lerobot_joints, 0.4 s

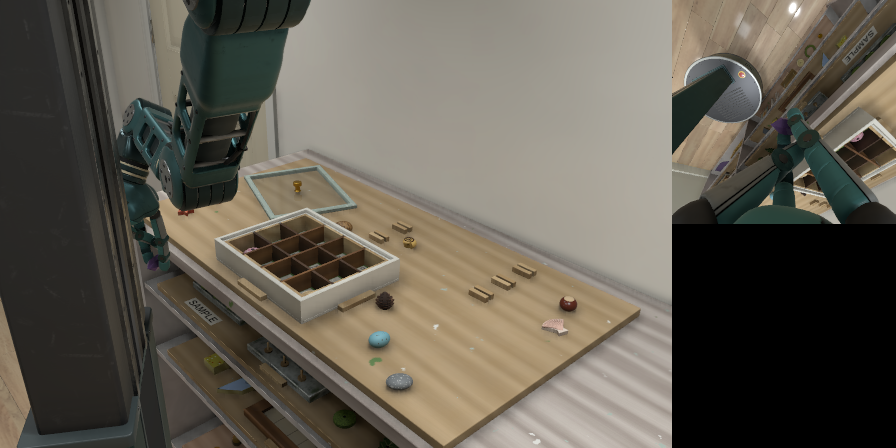R joints -110 32 65 31 -105 79, -109 426 120, 11 8 -99, 79 60 14, 33, tips 0 33 137, 12 7 161, -24 14 163. Torso joints 837. Base. Camera 58 -644 694, 14 88 -45, 99 -16 -1
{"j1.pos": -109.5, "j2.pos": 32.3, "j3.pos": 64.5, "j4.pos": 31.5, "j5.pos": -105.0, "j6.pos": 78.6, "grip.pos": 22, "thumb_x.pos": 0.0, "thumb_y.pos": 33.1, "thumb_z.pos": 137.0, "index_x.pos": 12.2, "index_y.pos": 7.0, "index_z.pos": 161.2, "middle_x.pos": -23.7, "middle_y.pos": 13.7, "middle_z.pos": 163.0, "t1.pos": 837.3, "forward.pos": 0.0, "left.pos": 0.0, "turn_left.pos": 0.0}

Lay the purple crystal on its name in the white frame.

{"j1.pos": -100.1, "j2.pos": 29.3, "j3.pos": 69.4, "j4.pos": 32.1, "j5.pos": -104.8, "j6.pos": 82.9, "grip.pos": 13, "thumb_x.pos": 0.0, "thumb_y.pos": 33.1, "thumb_z.pos": 137.1, "index_x.pos": 14.3, "index_y.pos": 8.7, "index_z.pos": 161.5, "middle_x.pos": -19.2, "middle_y.pos": 11.8, "middle_z.pos": 162.2, "t1.pos": 837.3, "forward.pos": 0.3, "left.pos": 0.0, "turn_left.pos": 0.0}
